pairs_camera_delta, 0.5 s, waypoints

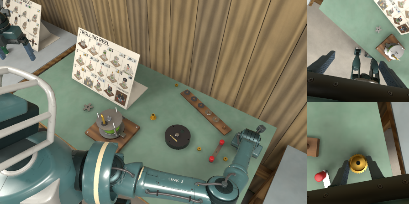R 398 215 1062, 23 39 89, 81 43 -40, 43. L -517 -174 919, 3 65 76, 99 6 -10, 110. Base. Camera 990, -3 -64 -77

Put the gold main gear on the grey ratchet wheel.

R: position x=-107 y=-53 z=-31 rotation rx=+0.0 ry=-0.1 rz=+0.0 grip=-10 | L: position x=-1 y=+0 z=+0 | base forward=+0 left=+0 turn_left=+0.0
